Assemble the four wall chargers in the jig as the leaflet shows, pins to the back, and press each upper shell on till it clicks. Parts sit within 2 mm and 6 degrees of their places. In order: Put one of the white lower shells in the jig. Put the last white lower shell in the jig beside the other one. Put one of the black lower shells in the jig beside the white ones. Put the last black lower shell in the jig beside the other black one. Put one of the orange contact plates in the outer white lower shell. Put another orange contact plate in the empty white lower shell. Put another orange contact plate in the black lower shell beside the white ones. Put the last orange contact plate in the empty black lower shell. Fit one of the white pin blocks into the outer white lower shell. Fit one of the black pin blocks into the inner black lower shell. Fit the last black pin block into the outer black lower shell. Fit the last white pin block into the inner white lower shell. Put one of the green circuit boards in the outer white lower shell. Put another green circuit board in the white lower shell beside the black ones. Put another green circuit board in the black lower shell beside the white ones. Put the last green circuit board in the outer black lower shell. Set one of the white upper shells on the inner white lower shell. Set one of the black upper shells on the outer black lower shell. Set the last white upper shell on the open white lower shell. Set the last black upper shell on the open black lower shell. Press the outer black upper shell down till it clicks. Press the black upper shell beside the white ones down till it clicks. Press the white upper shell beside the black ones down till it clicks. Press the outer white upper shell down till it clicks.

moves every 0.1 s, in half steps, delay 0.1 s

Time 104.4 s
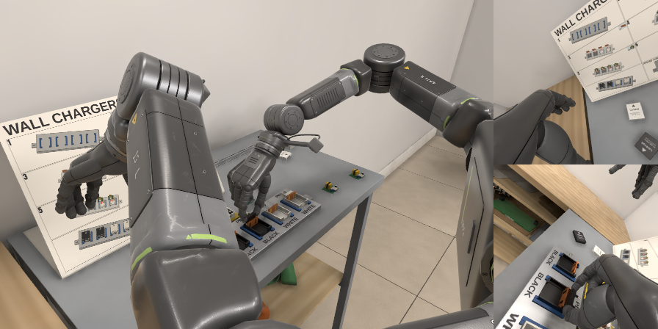C529 R502625413495599491433490427015t515525624i515565626m507545564r490541557l479541552e582557475 L453583355500600500591500458096t515512623i521394624m504394625r487393622l472396602e499557272

R498500494514500488500
R498500497t500508499r500501500
hold
hold
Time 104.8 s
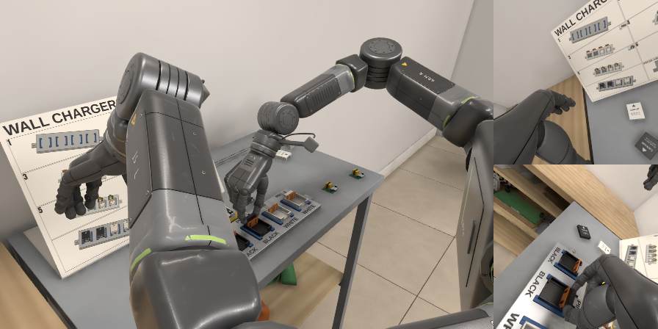C529 R502625412502600498432500427015t515525624i515565626m507545564r490542557l479541552e579554472 L453583355500600500591500458096t515512623i521394624m504394625r487393622l472396602e499557272

hold
hold
hold
R503500500t500504499i501495499
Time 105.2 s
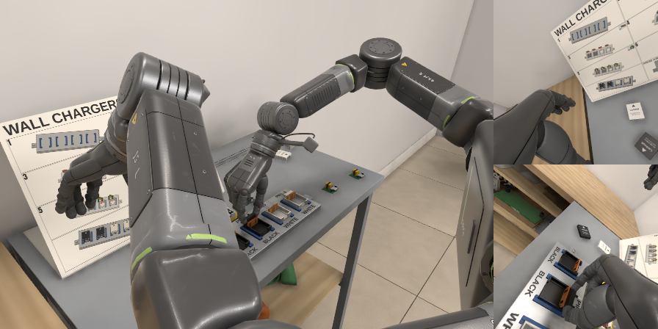C529 R502625412502600498432500426015t515525625i515565626m507545564r490542557l479541552e579554472 L453583355500600500591500458096t515512623i521394624m504394625r487393622l472396602e499557272

Rt501500500i500499500
Rt500499500i500501500
Rt500499500i500502500
R502498499t500498500i500502500
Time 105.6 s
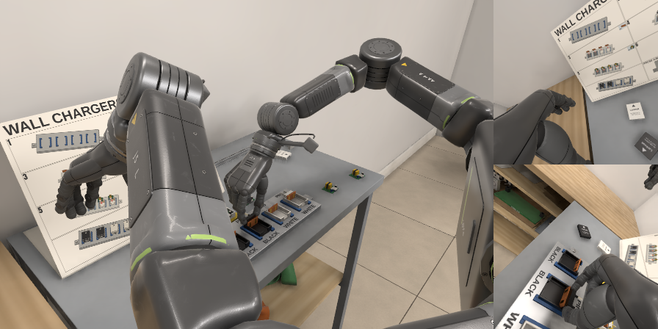C529 R502625412502600498432500426017t515523625i515565626m507545564r490542557l479541552e579554472 L453583355500600500591500458096t515512623i521394624m504394625r487393622l472396602e499557272

R502494499t500497500i500503500
R502482499t500493500i500509500m500500502r500499502l500499502e500488497
R503466508t500489499i500513499m500500506r500497503l500499504e513482501
R508458543500506500500t500489499i500513499m499500506r500499506l500499503e532488514
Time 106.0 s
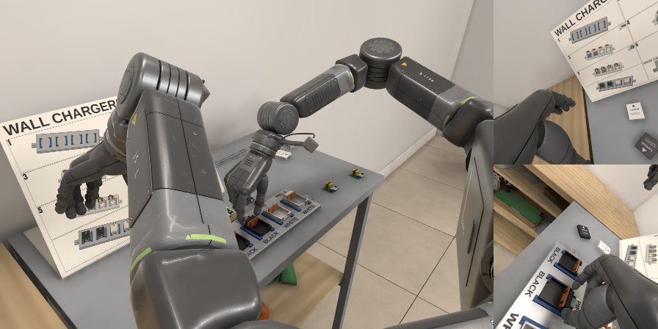C529 R501624412502600498432500426025t515518625i515572626m507545565r490541559l478541553e579553472 L453583355500600500591500458096t515512623i521394624m504394625r487393622l472396602e499557272

R513460584501512502500t500494500m499500506e555500529
R517474620501516502500m500499504l500500502e570508536
R518488637501518502500m500499503r500500502
R520500643503520500500r500500502
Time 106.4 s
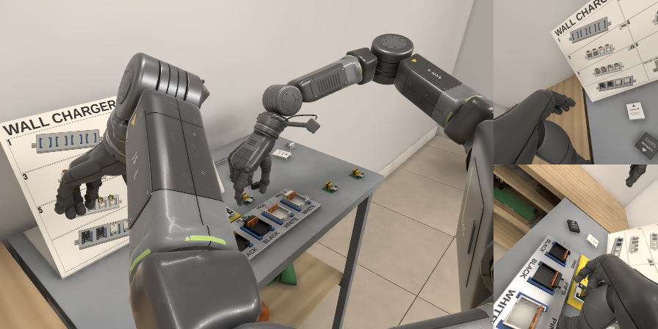C529 R504617429501600498427499432038t515510625i515583625m506544573r490541564l478540556e592554478 L453583355500600501591500458096t515512623i521394624m504394625r487393622l472396602e499557272

R519508634503520500500m500500501l500500502e556526524
R516518609503516500500r500500501e539520517
R510526576503510500500
R507520537l501499501
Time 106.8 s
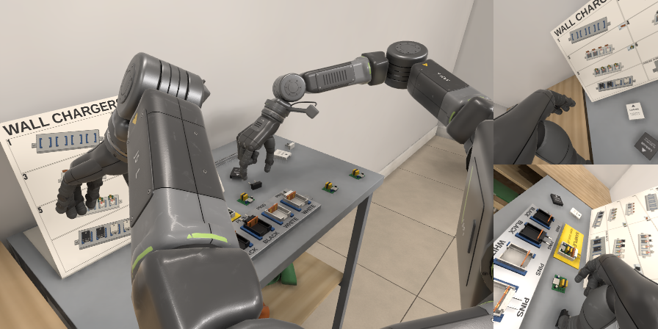C529 R507620453500600499419499441038t515510625i515583625m506544574r490541566l478540559e600558482 L453583355500600500591500458096t515512623i521394624m504394625r487393622l472396602e499557272

hold
hold
hold
hold
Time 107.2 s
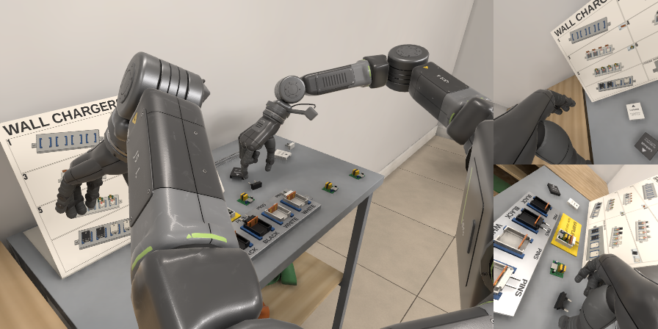C529 R507622457500600500419500442038t515510625i515583625m506544574r490540566l479539559e601559482 L453583355500600500591500458096t515512623i521394624m504394625r487393622l472396602e499557272

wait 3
R502520496t500503499i500494500
R502542496
R503548498t500504500
R502534499t500504500i500495500
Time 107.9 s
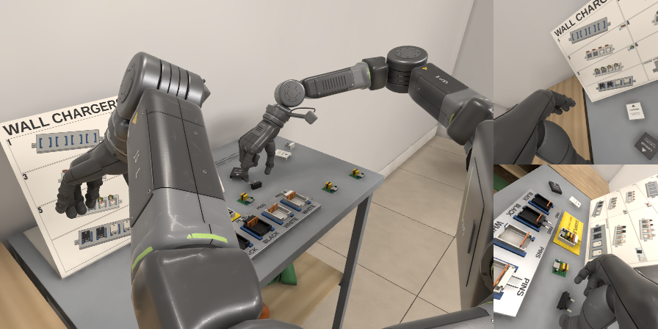C529 R507627456500600500419500442033t515513624i515578625m506544574r490540566l479539559e600562483 L453583355500600500591500458096t515512623i521394624m504394625r487393622l472396602e499557272

R502516499t500504500
Rt500504500i500496500
Rt500504500i500496500
Rt500504500i500496500
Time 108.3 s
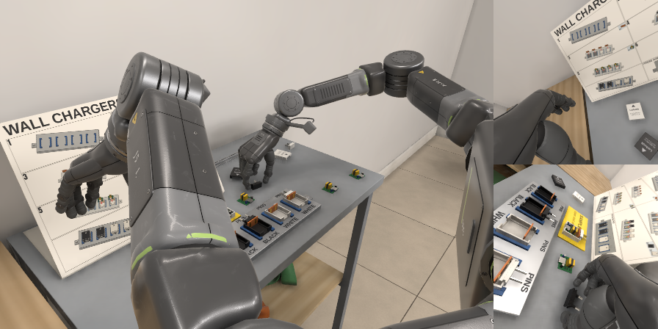C529 R507631456500600500419500442027t515517624i515574625m506544574r490540566l479539559e600563483 L453583355500600500591500458096t515512623i521394624m504394625r487393622l472396602e499557272

Rt500504500i500496500
Rt500504500i500496500
Rt500504500i500496500
Rt500504500i500496500
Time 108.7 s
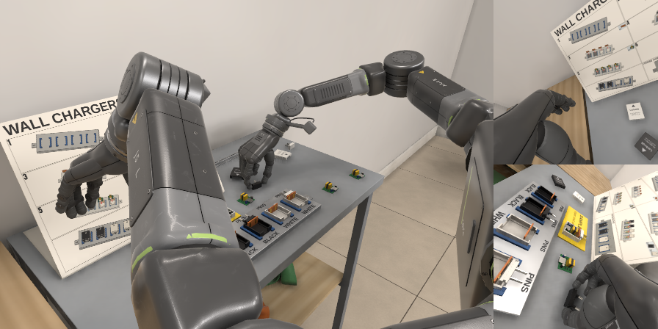C529 R507631456500600500419500442020t515522624i515569625m506544574r490540566l479539559e600563483 L453583355500600500591500458096t515512623i521394624m504394625r487393622l472396602e499557272

Rt500504500i500496500
Rt500504500i500496500
Rt500502499i500497499
Rt501506498i501493498m500500497r500500497l500500498
hold
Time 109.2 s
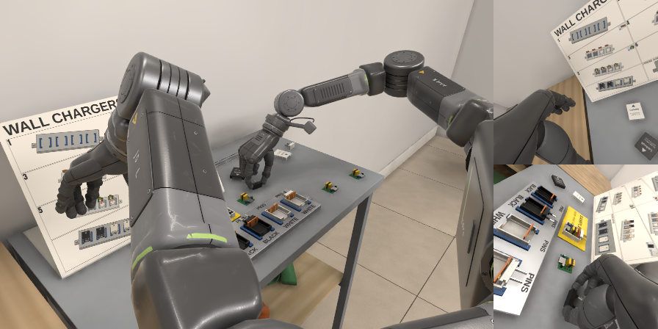C529 R507631456500600500419500442015t515524624i515566625m506544574r490540566l479539559e600563483 L453583355500600500591500458096t515512623i521394624m504394625r487393622l472396602e499557272

Rt501508499m500500497l501500497
R502496499t500507499m500500497r500500497
R502484499m500500497l501501498
R500466497m500500497r500500497l500500498e500482497
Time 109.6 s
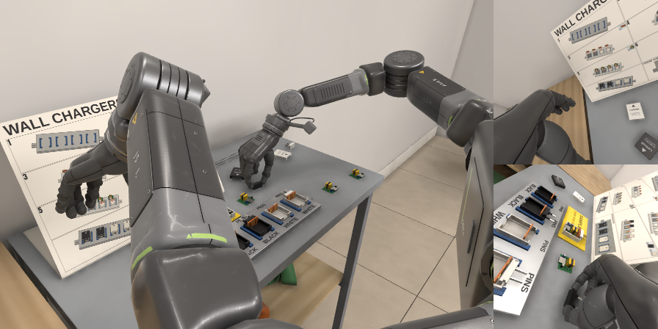C529 R507631456500600500419500442014t515525624i515565625m507544570r490540562l479539556e600563483 L453583355500600500591500458096t515512623i521394624m504394625r487393622l472396602e499557272

R494438475498498501500e493470493
R484420443497494502500m500500497r499501497l500500498e480464489
R472434402496488505500e460470482
R463464372496484505500e440474474
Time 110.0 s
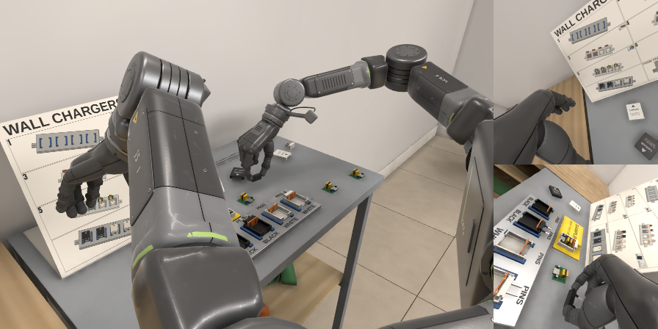C529 R506621452499600499419499441014t515525624i515566625m507544567r490540559l479539554e599558482 L453583355500600500591500458096t515512623i521394624m504394625r487393622l472396602e499557272

R460488357495482506500m500501498r500501499l500501499e425480467
R456496352495482506500e415484460
R459498355495484506500e413488454
R460500357495486506500e416494447
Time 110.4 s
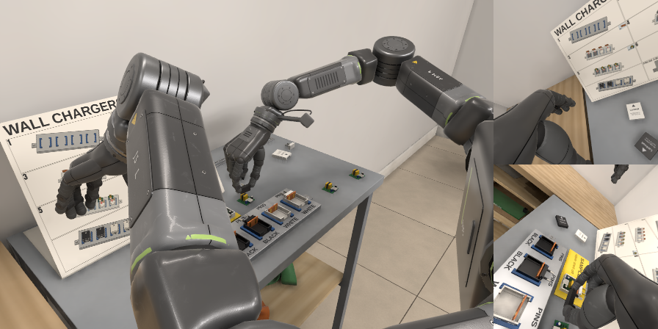C529 R497616422495600496428494431015t515525624i515566625m507545564r490542558l478541553e581553473 L453583355500600500591500458096t515512623i521394624m504394625r487393622l472396602e499557272

R468506378495490506500e426498452
R475512410496492505500e440500457
R487512450
hold
